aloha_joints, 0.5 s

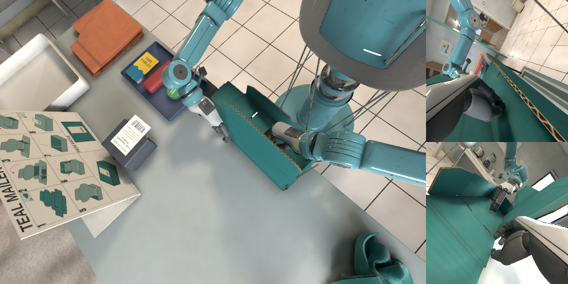R joints 41 26 -32 73 84 -74 -82, 508 -136 814, 12 23 -97, -6 97 22, 24, tips 13 43 122, 24 85 125, 3 78 124. L joints 50 34 -72 103 61 -40 -42, 437 16 821, 35 -15 -93, 8 99 -13, 0, tips 14 -42 124, 21 -49 125, 4 -49 124. Torso joints 312. Base. Camera 621 91 1463, -10 -32 -94, -71 69 -15
[0.873, 0.595, -1.262, 1.804, 1.060, -0.701, -0.726, 0.00, 0.014, -0.042, 0.124, 0.021, -0.049, 0.125, 0.004, -0.049, 0.124, 0.709, 0.449, -0.562, 1.272, 1.472, -1.284, -1.433, 0.25, 0.013, 0.043, 0.122, 0.024, 0.085, 0.125, 0.003, 0.078, 0.124, 0.312, 0.000, 0.000, 0.000]

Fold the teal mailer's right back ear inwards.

[0.862, 0.588, -1.272, 1.775, 1.061, -0.689, -0.745, 0.00, 0.019, -0.073, 0.107, 0.019, -0.028, 0.114, 0.005, -0.041, 0.119, 0.712, 0.486, -0.552, 1.294, 1.472, -1.303, -1.420, 0.27, 0.013, 0.042, 0.122, 0.024, 0.086, 0.125, 0.004, 0.079, 0.124, 0.311, 0.000, 0.000, 0.000]
